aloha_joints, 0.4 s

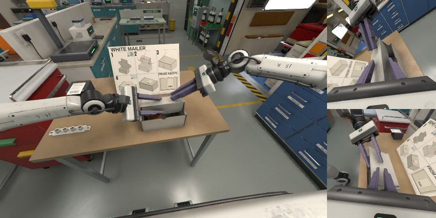R joints 95 55 -101 98 -50 45 -54, 520 -104 171, 17 75 -64, 98 -22 0, 16. L joints 84 42 -101 109 -97 16 -38, 501 -36 136, 32 -81 -49, -86 -3 -51, 52. Torso joints 339. Base. Head -7 48. Camera 148 -10 506, 66 -8 -74, -13 -99 0
[1.468, 0.740, -1.770, 1.898, -1.697, 0.285, -0.659, 0.41, 1.657, 0.961, -1.770, 1.710, -0.865, 0.778, -0.936, 0.12, 0.339, 0.000, 0.000, 0.000, -0.126, 0.838]

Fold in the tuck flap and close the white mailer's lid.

[1.511, 0.782, -1.744, 1.963, -1.685, 0.335, -0.621, 0.46, 1.654, 0.971, -1.786, 1.738, -0.891, 0.752, -0.915, 0.12, 0.339, 0.000, 0.000, 0.000, -0.126, 0.838]
